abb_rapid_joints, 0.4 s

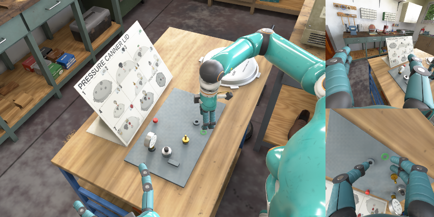R joints 83 62 -52 122 -94 100 131, 421 -166 923, 5 -1 -100, -58 81 -4, 47, tips 0 -32 145, 12 32 146, -12 32 147. L joints 25 54 40 142 73 -63 105, 452 288 1182, 88 -47 -8, -47 -88 3, 126, tips 0 75 145, 12 -74 147, -12 -74 147. Torso joints 436. Base. Camera 211 446 1709, 35 -56 -75, -88 -47 -7
T_ROB_R: MoveAbsJ [83.1,61.9,-51.8,121.9,-94.3,100.1,130.9], vmax, fine, tool0;
T_ROB_R: g_MoveTo 47.0;
T_ROB_R: Set_thumb [0.0,-32.4,145.0];
T_ROB_R: Set_index [11.5,31.7,146.4];
T_ROB_R: Set_middle [-11.5,31.6,146.8];
T_ROB_L: MoveAbsJ [24.6,54.2,40.2,141.5,72.9,-62.7,105.4], vmax, fine, tool0;
T_ROB_L: g_MoveTo 126.1;
T_ROB_L: Set_thumb [0.0,75.1,145.4];
T_ROB_L: Set_index [11.5,-74.1,146.5];
T_ROB_L: Set_middle [-11.5,-74.1,146.5];
Set_torso [435.6];
Set_base [0.0,0.0,0.0];

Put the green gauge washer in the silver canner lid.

T_ROB_R: MoveAbsJ [84.3,58.3,-52.8,119.2,-92.5,101.1,130.3], vmax, fine, tool0;
T_ROB_R: Set_thumb [0.0,-32.4,145.1];
T_ROB_R: Set_index [11.5,31.3,146.4];
T_ROB_R: Set_middle [-11.5,31.4,146.8];
T_ROB_L: MoveAbsJ [24.6,54.1,40.2,141.5,73.0,-62.6,105.3], vmax, fine, tool0;
Set_base [-0.1,0.1,0.0];
